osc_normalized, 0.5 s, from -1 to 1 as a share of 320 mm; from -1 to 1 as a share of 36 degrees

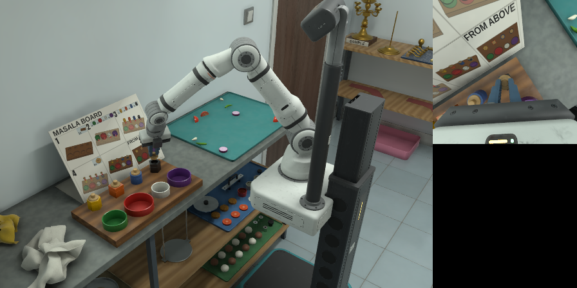R 531 330 118, 31 -16 -94, -47 -88 0, 15. Base. Camera -558 1335 1043, 52 -68 -52, -79 -61 1

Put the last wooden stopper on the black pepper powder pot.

[-0.003, 0.001, -0.032, 0.000, 0.000, 0.000, 0.84, 0.000, 0.000, 0.000]
